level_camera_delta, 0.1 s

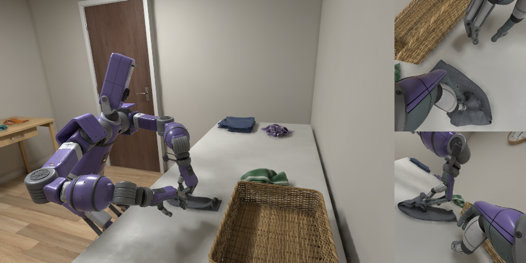R -108 540 771, 35 91 22, 77 -41 48, 36, tips 15 21 125, 21 72 125, 4 73 125, -13 73 121. L -96 574 936, -38 88 27, -72 -47 51, 0, tips 15 -37 125, 21 -51 126, 2 -49 124, -13 -47 121. Base. Camera 1393, -1 30 95, 100 5 0

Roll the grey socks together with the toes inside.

R500500500500500500501t500500500r500500500 L501500499499500499500t506455475i497526486m503510494r500499500 B500500500
